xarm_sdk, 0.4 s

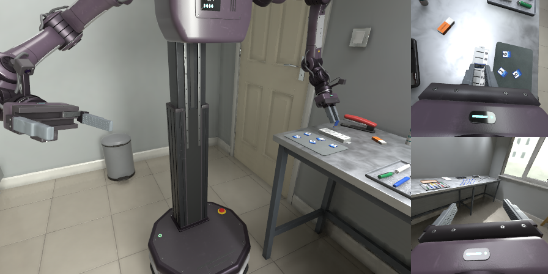R 356 -423 265, 80 59 -7, 59 -77 24, 110. L 223 565 76, 61 -5 -79, 4 -100 8, 23. Base. Camera 794 -415 417, -80 45 -40, 49 87 1
right.set_servo_cartesian([356.0, -422.9, 265.1, 106.4, -75.4, 110.4])
right.set_gripper_position(850)
left.set_servo_cartesian([223.2, 565.5, 75.5, 173.9, -37.1, 5.8])
left.set_gripper_position(178)
base.move(0.0, 0.0, 0.0)

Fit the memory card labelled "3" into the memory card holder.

right.set_servo_cartesian([356.2, -422.9, 265.0, 106.2, -75.4, 110.6])
left.set_servo_cartesian([218.8, 567.9, 65.9, 179.6, -44.9, -3.1])
left.set_gripper_position(0)
base.move(-0.1, 0.1, 0.0)
